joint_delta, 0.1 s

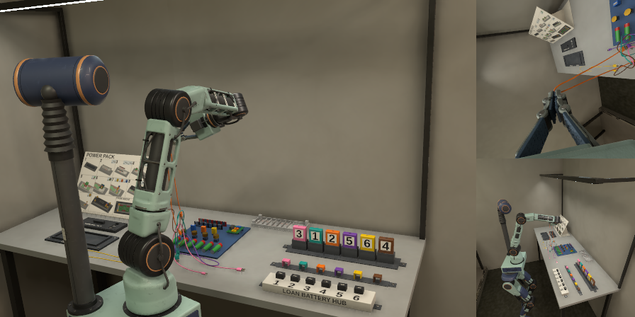R joints 6 14 17 91 60 88 -13, 417 313 1304, -25 87 -43, 9 -42 -90, 1. Torso joints 360. Base. Camera -633 -887 1644, 73 63 -26, 64 -77 -6

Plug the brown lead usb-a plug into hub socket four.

R507497494499488510497499 B500500500
